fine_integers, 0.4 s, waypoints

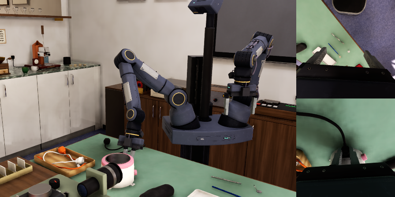R 342 -493 37, 35 -22 -91, 51 86 -1, 21. L 445 -21 300, 0 0 -100, 0 100 0, 110. Camera 1626 -618 657, -96 16 -24, 16 99 2
34205,-49311,3735,7163,26395,-1679,2093,44477,-2057,29994,16,-31407,-26,11000

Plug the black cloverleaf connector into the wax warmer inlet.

35557,-50018,3856,7220,26254,-1589,12,44553,-2041,29948,21,-31409,-12,11000
